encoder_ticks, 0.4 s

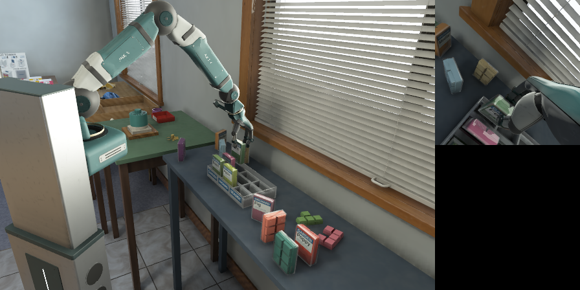R joints 36 44 98 14 1, 534 -328 137, -18 14 -97, 78 -59 -23, 19, tips 15 31 123, 21 65 125, 4 66 125. Torso joints 777. Base. Camera -582 -727 643, 84 37 -39, 41 -91 2
2461,2546,3161,2212,2059,19,15,31,123,21,65,125,4,66,125,777,0,0,2048

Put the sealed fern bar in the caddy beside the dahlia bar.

2461,2550,3165,2198,2062,5,16,53,115,20,49,119,5,57,121,777,0,0,2048
